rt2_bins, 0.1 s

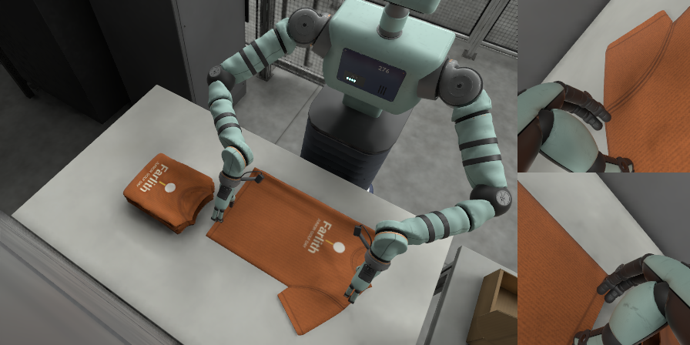R 586 -196 35, 0 0 -100, 100 0 0, 45, tips 13 10 105, 17 68 105, 3 68 106. L 585 235 34, 0 -1 -100, -100 0 0, 44, tips 13 -11 104, 18 -67 105, 3 -68 105. Base. Camera 947 128 1028, -46 -27 -85, -52 85 2

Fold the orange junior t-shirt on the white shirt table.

0 128 129 125 128 128 128 112 128 128 128 128 128 128 128 128 128 128 128 126 128 128 128 117 128 128 128 128 128 128 128 128 128 128 128 128
